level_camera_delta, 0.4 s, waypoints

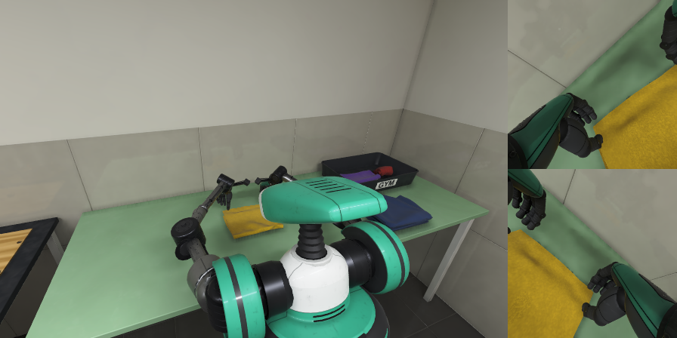R 70 714 1064, 2 100 -4, -41 4 91, 28, tips 15 26 124, 21 68 125, 4 69 125, -13 70 122, -28 72 110. L -132 722 1019, 1 100 -3, 25 -3 -97, 30, tips 15 -25 124, 21 -69 125, 4 -70 125, -13 -70 122, -28 -72 109. Base. Camera 774, 0 45 89, 100 -1 0

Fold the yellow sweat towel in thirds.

R496512513502502501502t500499501i500502500m500501500l500500500 L502500499500499500499t500501500i500500500m500499500r500501500
